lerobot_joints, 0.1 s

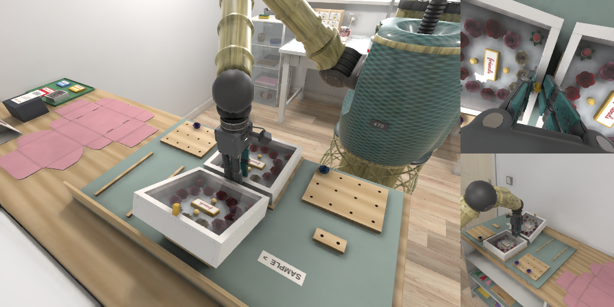R joints 144 29 30 104 -46 -62 119, 726 -211 83, -1 0 -100, 99 16 -1, 19. Torso joints 459. Base. Camera 1067 93 528, -56 -53 -64, -67 75 -4
{"j1.pos": 143.5, "j2.pos": 29.3, "j3.pos": 30.4, "j4.pos": 104.0, "j5.pos": -46.2, "j6.pos": -62.1, "j7.pos": 119.1, "grip.pos": 17, "t1.pos": 459.2, "forward.pos": 0.0, "left.pos": 0.0, "turn_left.pos": 0.0}

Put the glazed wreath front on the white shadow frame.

{"j1.pos": 143.5, "j2.pos": 29.4, "j3.pos": 30.6, "j4.pos": 103.9, "j5.pos": -46.3, "j6.pos": -62.4, "j7.pos": 119.2, "grip.pos": 17, "t1.pos": 459.4, "forward.pos": 0.0, "left.pos": 0.0, "turn_left.pos": 0.0}
